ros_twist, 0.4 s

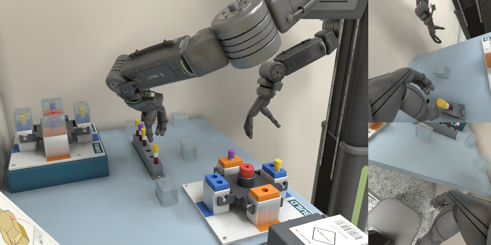R 120 -129 838, -39 22 -90, 92 1 -39, 81, tips 13 -10 103, 18 89 104, 3 90 105, -11 90 102, -24 88 86. L 464 141 938, 0 0 -100, 41 91 0, 32, tips 12 -17 105, 20 -61 105, 6 -61 105, -8 -34 55, -18 -33 50. Base. Camera 383 956 1287, 1 -93 -36, -100 -1 0

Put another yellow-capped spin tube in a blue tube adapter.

right_twist: {linear: {x: 0.000, y: 0.000, z: 0.000}, angular: {x: 0.00, y: 0.00, z: 0.00}}
right_gripper: {position: 0.081}
right_thumb: {thumb_x: 0.000, thumb_y: 0.000, thumb_z: 0.000}
right_index: {index_x: 0.000, index_y: 0.000, index_z: 0.000}
right_middle: {middle_x: 0.000, middle_y: 0.000, middle_z: 0.000}
right_ring: {ring_x: 0.000, ring_y: 0.000, ring_z: 0.000}
right_little: {little_x: 0.000, little_y: 0.000, little_z: 0.000}
left_twist: {linear: {x: 0.002, y: 0.001, z: -0.002}, angular: {x: 0.00, y: 0.00, z: 0.00}}
left_gripper: {position: 0.032}
left_thumb: {thumb_x: 0.000, thumb_y: 0.000, thumb_z: 0.000}
left_index: {index_x: 0.000, index_y: 0.000, index_z: 0.000}
left_middle: {middle_x: 0.000, middle_y: 0.000, middle_z: 0.000}
left_ring: {ring_x: 0.000, ring_y: 0.000, ring_z: 0.000}
left_little: {little_x: 0.000, little_y: 0.000, little_z: 0.000}
cmd_vel: {linear: {x: 0.000, y: 0.000}, angular: {z: 0.000}}
